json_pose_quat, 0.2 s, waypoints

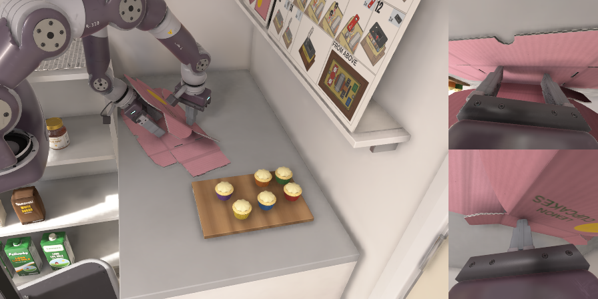R 539 -8 55, 2 19 -98, -56 81 14, 0. L 459 62 21, 62 -19 -76, 30 95 0, 80. Base. Camera 136 -839 683, 42 66 -63, 86 -51 4
{"right": {"position": [0.539, -0.008, 0.055], "rotation": [0.037, -0.292, 0.952, 0.087], "gripper": 0.000}, "left": {"position": [0.459, 0.062, 0.021], "rotation": [0.340, 0.144, 0.928, -0.051], "gripper": 0.080}, "base": [0.000, 0.000, 0.000]}

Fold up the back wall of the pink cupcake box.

{"right": {"position": [0.537, -0.008, 0.048], "rotation": [0.033, -0.288, 0.953, 0.091]}, "left": {"position": [0.459, 0.063, 0.016], "rotation": [0.334, 0.141, 0.931, -0.048]}}
